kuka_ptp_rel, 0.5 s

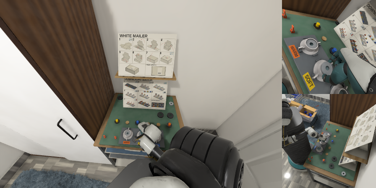R joints -29 9 125 -7 -62 26, 287 -289 59, 0 0 -100, 95 -30 0, 26, tips 15 19 124, 15 74 125, 6 45 63, -10 43 56, -22 42 51. Torso joints 444. Base. Head -43 42. Camera 50 -61 754, 54 -50 -67, -68 -73 0

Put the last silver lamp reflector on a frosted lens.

GRIP(41.2)
SET_thumb({thumb_x -0.1, thumb_y -12.5, thumb_z 0.1})
SET_index({index_x -0.1, index_y 12.5, index_z 0.3})
SET_middle({middle_x 0.0, middle_y -2.4, middle_z 7.5})
SET_ring({ring_x 0.4, ring_y -0.5, ring_z 4.1})
SET_little({little_x -0.5, little_y -2.3, little_z 3.4})
